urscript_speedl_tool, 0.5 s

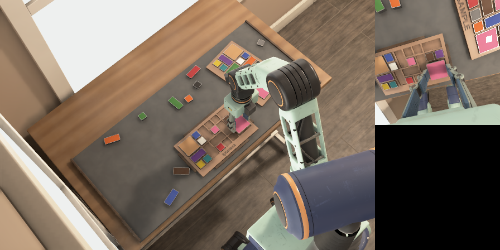R 78 1492 717, 0 100 -1, 75 1 66, 53. Base. Camera 1547, -6 90 43, 100 7 0

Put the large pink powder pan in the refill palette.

speedl(in_tool([-0.002, 0.005, 0.008, 0.00, 0.00, 0.00]), a=5)
rq_move(167)
set_base([0.000, 0.000, 0.000])
